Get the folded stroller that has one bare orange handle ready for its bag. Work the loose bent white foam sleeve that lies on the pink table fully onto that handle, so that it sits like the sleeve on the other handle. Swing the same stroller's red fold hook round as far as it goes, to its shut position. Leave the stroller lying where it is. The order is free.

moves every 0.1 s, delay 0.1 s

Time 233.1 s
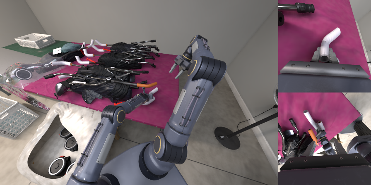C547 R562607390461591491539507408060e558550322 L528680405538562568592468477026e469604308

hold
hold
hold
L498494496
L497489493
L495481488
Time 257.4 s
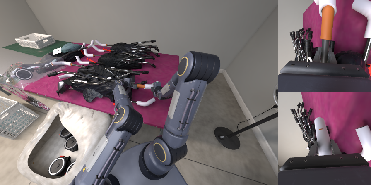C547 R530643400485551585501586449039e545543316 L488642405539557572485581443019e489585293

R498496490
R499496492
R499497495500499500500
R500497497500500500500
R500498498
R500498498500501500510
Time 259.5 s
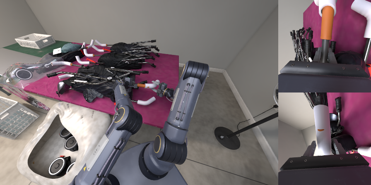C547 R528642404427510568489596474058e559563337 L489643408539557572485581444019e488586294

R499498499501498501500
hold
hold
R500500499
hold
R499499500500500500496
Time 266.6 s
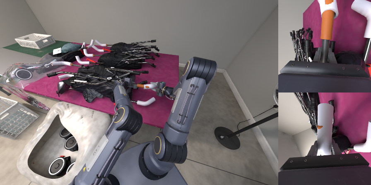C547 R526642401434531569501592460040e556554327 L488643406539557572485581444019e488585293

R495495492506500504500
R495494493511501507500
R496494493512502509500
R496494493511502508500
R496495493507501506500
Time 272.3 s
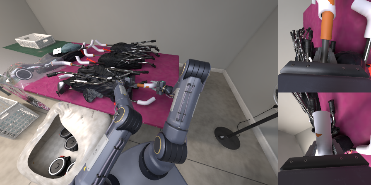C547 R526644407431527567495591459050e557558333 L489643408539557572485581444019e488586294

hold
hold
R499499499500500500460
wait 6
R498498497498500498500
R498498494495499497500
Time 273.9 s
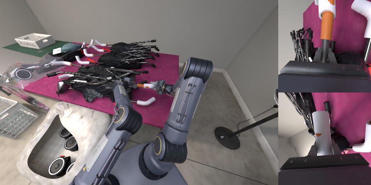C547 R526644405433537564501587451039e555555329 L488642406539557572485581444019e488585293

R494491494514503510500
R494491495516504512500
R494492495516503511500
hold
R493496494502499502500
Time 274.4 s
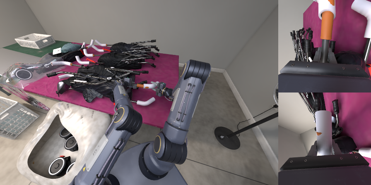C547 R526643405434514573487595471040e558561335 L488643407539557572485581444019e488585293

R492498493493497497500
R491499492487496493500
R491500491483495490500
R492500491482495490500
R492499492487496494500
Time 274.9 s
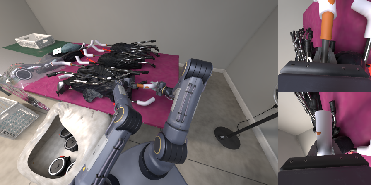C547 R526643404434531568498590456040e555554329 L488642407539557572485581444019e488585293

R492497493494498498500
R492496494503500504500
R491494494511501508500
R491492495516503511500
R491492495517503512500
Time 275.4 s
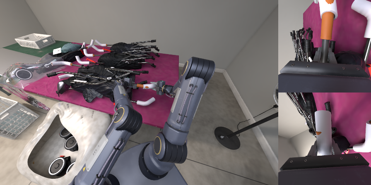C547 R526643404434530569497591458040e556556331 L488643406539557572485581444019e488585293

R491493495514502510500
R491494495510501507500
R491496494500499502500
R490498493491496496500
R490500492485495492500
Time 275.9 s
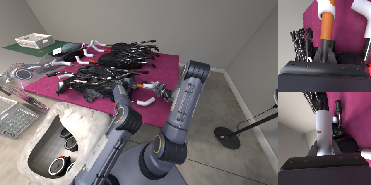C547 R526642404436513575487595472040e558560334 L488643406539557572485581444019e488585293

R490500492482495491500
R491500492483495492500 L501499507
R491499492486496494500
R491497493496498500500
R491494493506501506500
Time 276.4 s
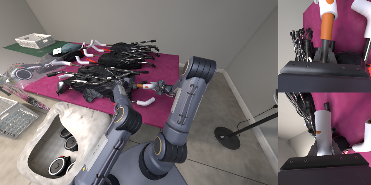C547 R526644404436540565503586450040e555552327 L488642406539557572485581444019e488585293

R490493495513502510500
R490492495517503513500
R490492495517503513500
R490493495515503510500
R490495495506501505500
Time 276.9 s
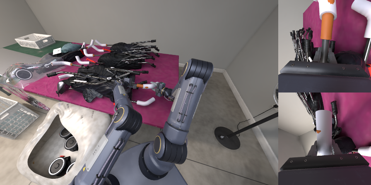C547 R526642404436519574490594467040e557558332 L487643406539557572485581444019e488585293

R490497494497499499500
R490498493492497496500
R490498492490496495500
hold
R491497493496497499500
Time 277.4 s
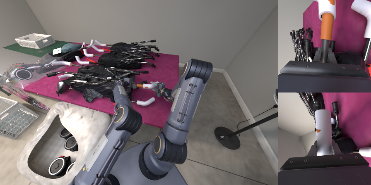C547 R525643404437522575491593465040e557557331 L488643407539557572485581444019e488585293

hold
hold
R491495493503499502500
R492495493508500504500
R493493493514501506500
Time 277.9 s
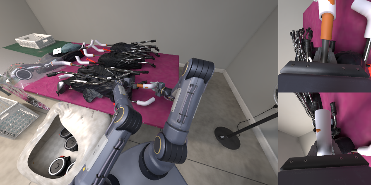C547 R525643404437523575492593465040e557557331 L488643406539557572485581444019e488585293

R494493492515501506500
R494495491509500502500
R494497491500498498500
R493498491492495494500
R493499491486494491500
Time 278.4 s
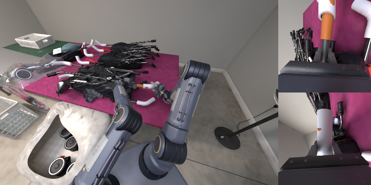C547 R526642403439513578489596475040e558559332 L488643406539557572485581444019e488585293

R494499490485495491500
R494498491488496492500
R495497492497498497500
R494495493507500503500
R494494494514502507500
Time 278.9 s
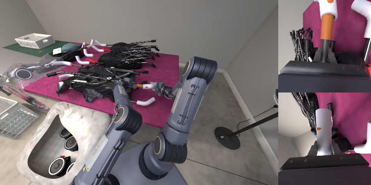C547 R525643403438532572499591459040e556553327 L488643406539557572485581444019e488585293

R494494494516502509500
R494495494515502509500
R494495494510500506500
R494497494501498500500
R493499493491496494500
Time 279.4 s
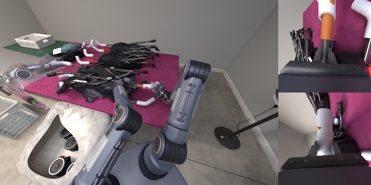C547 R526641403440510579487597478040e558560334 L488643406539557572485581444019e488585293

R493500492485494491500
R494500492484494490500
R494499492490496493500
R494498493497498498500
R494496494505500503500
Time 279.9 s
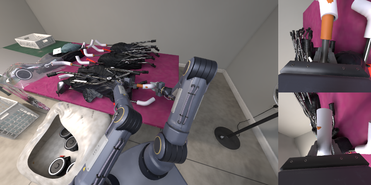C547 R525642402438530573499592460040e556553327 L488643407539557572485581444019e488585293

R494495494512502507500
R494494494517503509500
R494494494516502508500e502521521
R494496494508500503500
R494497494500498498500
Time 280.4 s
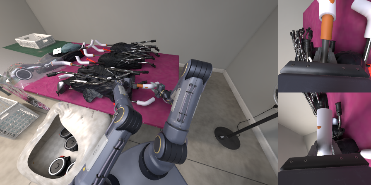C547 R525641402440510580486596477040e557560334 L488643406539557572485581444019e488585293

R494498493495497495500
R494499493492497494500
R494498493494497495500
hold
hold
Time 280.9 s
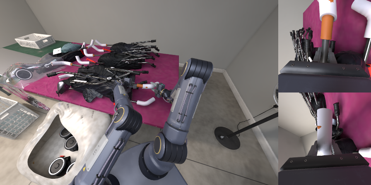C547 R525642402440520577492595470040e556556331 L488643407539557572485581444019e488585293

R494497493504499502500
R493496493509501504500
R493495492513502506500
R493495492514502506500
R493496491507501502500
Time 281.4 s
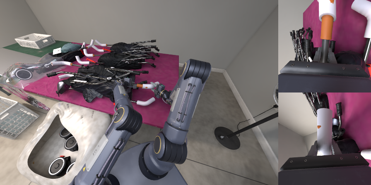C547 R525641402442511580487596477040e557559333 L488643406539557572485581444019e488585293

R493497491497499497500
R492498491489496493500
R492499491486496491500
R492498490489497493500
hold
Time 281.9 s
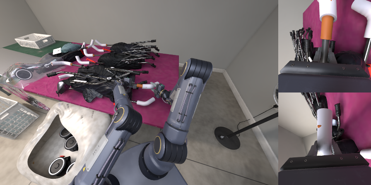C547 R525642402443521579493595469040e556554329 L488643406539557572485581444019e488585293

R492496492504500502500
R492495492512502506500
R492494492516503508500
R492494492515502507500
R492496491506500501500
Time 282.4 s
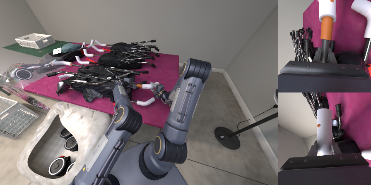C547 R525641401445511583486596478040e556559333 L487643406539557572485581444019e488585293

R491497491496498496500
R491498491489497493500
R491498490486496492500
R491497490493498495500
R491496490502500500500
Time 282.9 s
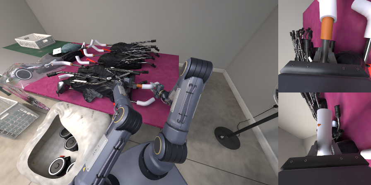C547 R524641401446522581493595469040e555554328 L487643406539557572485581444019e488585293

R491495491508501504500
R491495491510502504500
hold
R491495491504499501500
hold
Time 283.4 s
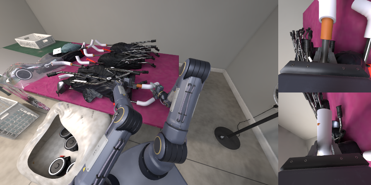C547 R524641401449513585487597478040e555557332 L487643406539557572485581444019e488585293

hold
R492496491497497497500
R493497491493496495500
R493497490489495494500
R494497489488495494500
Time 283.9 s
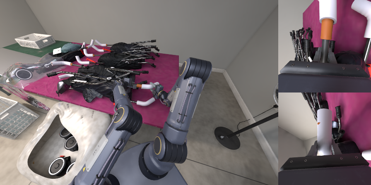C547 R524641401449518584490596474040e555555330 L488643406539557572485581444019e488585293

R494496489495497498500
R495495490505499503500
R495495491512501507500
R495494491515502509500
R495494490515502508500 L502499508
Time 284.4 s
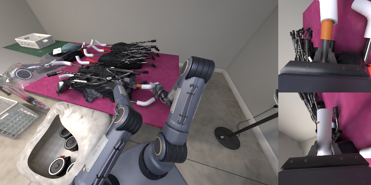C547 R524641400450517585490596475040e555557332 L488643406539557572485581444019e489585293

R496495490511500506500
R496496490501498501500
R496497490491496497500
R496498490485495494500
R497498490484495493500
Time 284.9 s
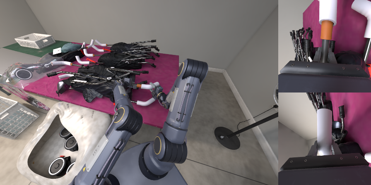C547 R523641400451515586489597477040e554555329 L488643406539557572485581444019e489585293

R497497490490496495500
hold
R498496491505500503500
R498495491512501507500
R498494491516502509500
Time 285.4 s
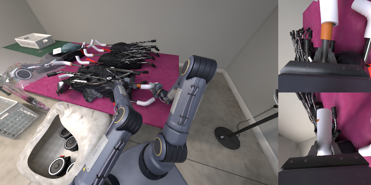C547 R523641400451525583494595468040e554552326 L488643406539557572485581444019e489585293

R498494491515502509500
R499496491507501504500
R499497490498500501500
R499497490493499498500
R499497490491498497500
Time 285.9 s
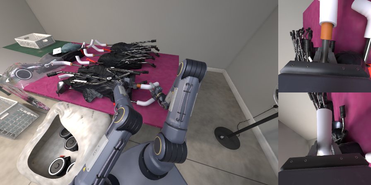C547 R523640400453510588487598482040e554557332 L488643406539557572485581444019e489585293

hold
R500497490498498499500
hold
hold
R499497492501499500500
R499497493502500500500
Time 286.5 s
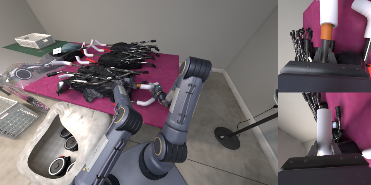C547 R522641399453517586490596476040e554555330 L488643406539557572485581444019e489585293

R497497496504502499500
R496497498505503499500
R494496499505504500500
R494497499505505500500
R494498499504505500500 L502498504
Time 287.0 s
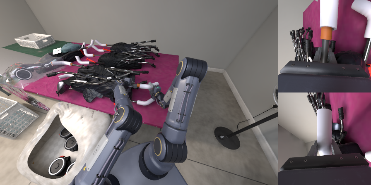C547 R521640400458512590489598482040e552556332 L488643407538557572485581444019e488586293

R494498499504505500500
R495498500502504500500
R495499499501502500500
R495499499
hold
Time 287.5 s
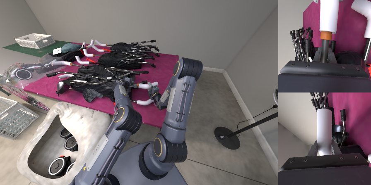C547 R519640401464508593490599487040e549558335 L488643408538557573485581444019e488586294

hold
R495500498
R494499498500501501500
R492499498500502501500
R491499497500502500500
R490499497
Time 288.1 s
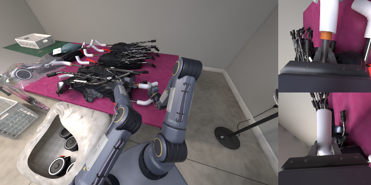C547 R519640401466509594489599487040e549558335 L488643408538557573485581444019e488586294

R489499497501500500500
R489499497501500500500
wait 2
R490499497
R492499497
R495499498500499500500 L501498501501501501500
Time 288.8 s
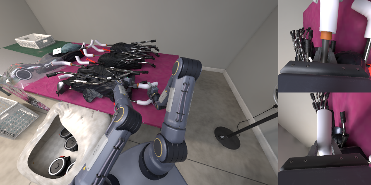C547 R519640401468509594489599487040e548557335 L488643408538557573485581444019e487586294

R497499499500500500510 L501498500501501501505
R498499499500500500504 L500498499
R499499499500500500517 L500498498500500500512e504503498
R500498498
R503499495500500500513 L501499497501500501515
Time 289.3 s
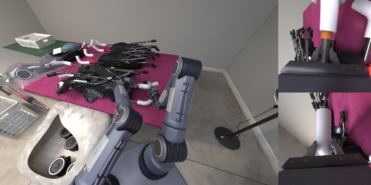C547 R519640400468510594489599486045e549557334 L488643407538557572486581443031e489586293

R504498488 L499498497
R507497481 L499497496500500500509
R510494474 L495492491
R515491469 L492488484
R521486469 L488481476
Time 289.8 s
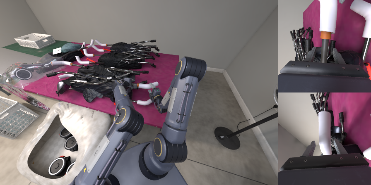C548 R523638392468510594489598486062e551555332 L487641405538557573485581444054e490585292

R524483473 L486477471
R521485480 L484476470
R515489487 L485478472
R507494494 L489484479e502486487
R502497497 L493489486e502492492
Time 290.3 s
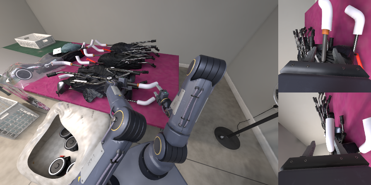C547 R533632382468510594489598486062e557548320 L480629391538557573485582444054e491571282

L496495493e501497497
hold
hold
hold
hold
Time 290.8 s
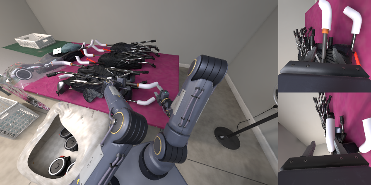C547 R533632381468510594489598486062e557548320 L479628389538557573485581444054e492570281

hold
R499499499
hold
hold
hold
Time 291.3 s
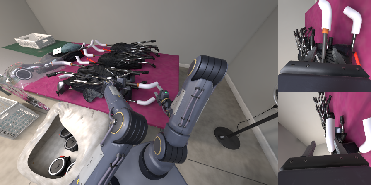C547 R533632381468510594489598486062e557548320 L479628389538557573485581444054e492570281

done
